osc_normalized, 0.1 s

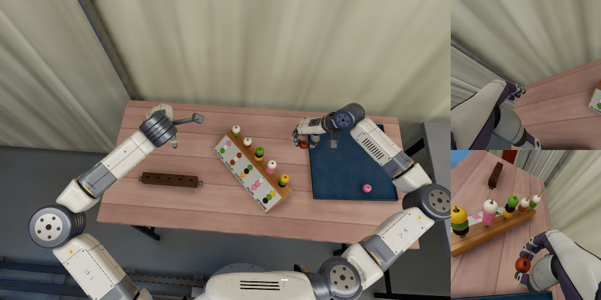R 516 -354 147, -15 1 -99, 64 76 -9, 25, tips 16 26 124, 23 66 125, 6 65 125, -10 42 59, -21 41 53. L 615 91 306, 0 0 -100, -100 0 0, 96, tips 15 12 123, 21 -106 124, 4 -106 125, -13 -107 122, -28 -104 102. Base. Camera 128 25 1151, 40 -9 -91, -25 -97 -2

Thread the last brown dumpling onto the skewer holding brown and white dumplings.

[0.051, 0.132, 0.053, -0.001, 0.003, 0.037, 0.79, 0.000, 0.000, 0.000, 0.000, 0.000, 0.000, 0.000, 0.000, 0.000, 0.000, 0.000, 0.000, 0.000, 0.000, 0.000, 0.000, 0.000, 0.000, 0.000, 0.000, 0.000, -1.00, 0.000, 0.000, 0.000, 0.000, 0.000, 0.000, 0.000, 0.000, 0.000, 0.000, 0.000, 0.000, 0.000, 0.000, 0.000, 0.000, 0.000, 0.000]
